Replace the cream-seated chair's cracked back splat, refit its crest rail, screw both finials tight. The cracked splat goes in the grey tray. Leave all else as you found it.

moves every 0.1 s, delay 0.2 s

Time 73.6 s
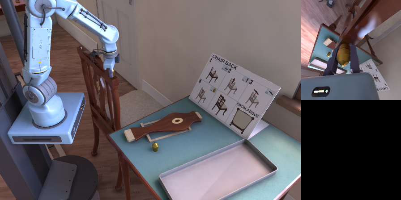C538 R452666517500600500487500599028e401564476

R495500496500448501500e501500489
R496500495501448501500e501501489
R497500494501448501500e502502487
R498500494501447501500e505503484
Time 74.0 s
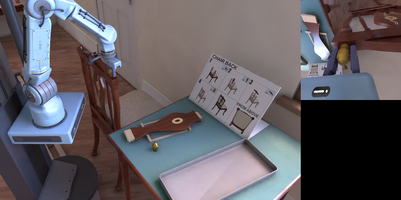C538 R450666516500600500427501569028e402565473

R499500493501445501500e510505479
R500500493500444501500e514507474
R502500493500443501500e518511471
R503500494500443502500
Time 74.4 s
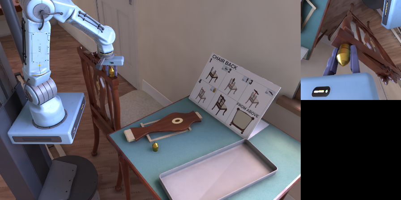C538 R449666513501600500401501484028e405566464

R505500495500443502500
R506500496500443501500
R506500498500445501500
R507500499500445501500
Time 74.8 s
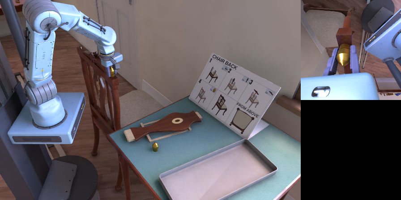C538 R450666511501600500440500420028e411571454

R507500501500447501500
R506500502500448501500
R505500503500454501500
R504500503500462501500
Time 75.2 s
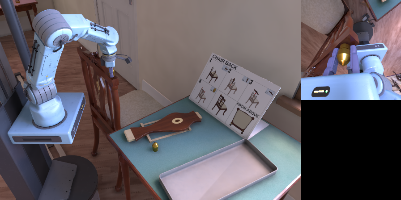C538 R453665510501600500527500404028e423581442

R503499502500477501500
R501496501500491501500
hold
hold
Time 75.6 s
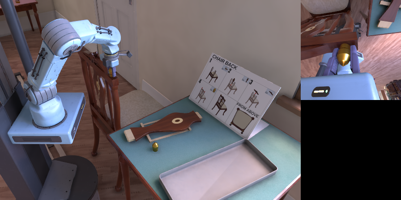C538 R455665511500600500567500426028e427584440

hold
R503493501500507501500
R506486501500515501500
R513486498500524500500
